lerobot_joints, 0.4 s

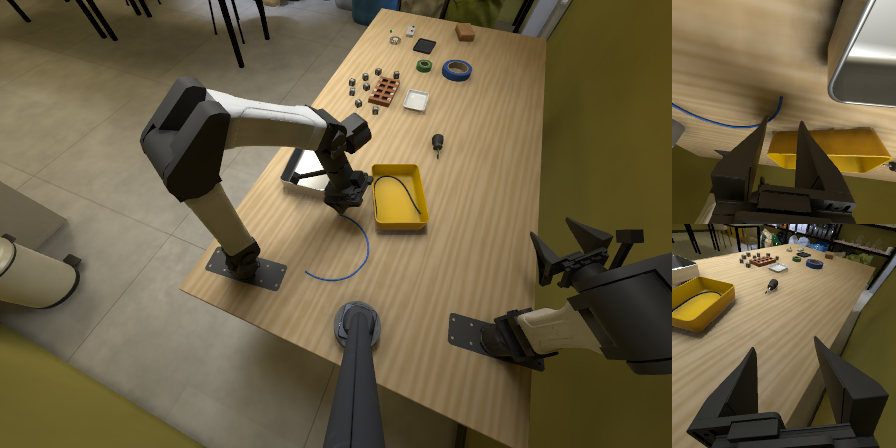R joints -60 -16 151 40 20 77, 291 -353 134, 83 44 -34, 54 -79 30, 75. L joints 34 1 121 46 67 -62, 283 110 43, -7 -42 -90, 99 -15 -1, 40. Camera -96 19 628, 47 14 -87, 28 -96 0
{"right_j1.pos": -60.3, "right_j2.pos": -15.8, "right_j3.pos": 151.3, "right_j4.pos": 39.5, "right_j5.pos": 20.2, "right_j6.pos": 77.0, "right_grip.pos": 100, "left_j1.pos": 34.3, "left_j2.pos": 1.1, "left_j3.pos": 121.5, "left_j4.pos": 46.2, "left_j5.pos": 67.0, "left_j6.pos": -62.1, "left_grip.pos": 54}

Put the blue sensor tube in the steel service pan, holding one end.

{"right_j1.pos": -60.3, "right_j2.pos": -15.8, "right_j3.pos": 151.3, "right_j4.pos": 39.5, "right_j5.pos": 20.2, "right_j6.pos": 77.0, "right_grip.pos": 100, "left_j1.pos": 35.4, "left_j2.pos": 1.6, "left_j3.pos": 122.5, "left_j4.pos": 44.9, "left_j5.pos": 66.7, "left_j6.pos": -63.3, "left_grip.pos": 54}
